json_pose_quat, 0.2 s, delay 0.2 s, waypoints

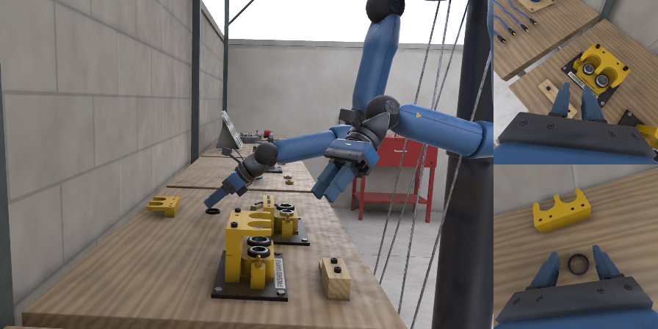R 591 -296 39, 67 -32 -67, -42 -91 0, 63. L 474 220 172, 68 21 -71, 29 -96 -1, 25. Base. Camera 862 969 348, -28 -95 -15, -96 28 3
{"right": {"position": [0.591, -0.296, 0.039], "rotation": [0.090, 0.892, -0.198, 0.396], "gripper": 0.063}, "left": {"position": [0.474, 0.220, 0.172], "rotation": [0.059, -0.914, -0.136, -0.378], "gripper": 0.025}, "base": [0.000, 0.000, 0.000]}

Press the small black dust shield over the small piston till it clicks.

{"right": {"position": [0.588, -0.295, 0.018], "rotation": [0.086, 0.893, -0.200, 0.395]}}
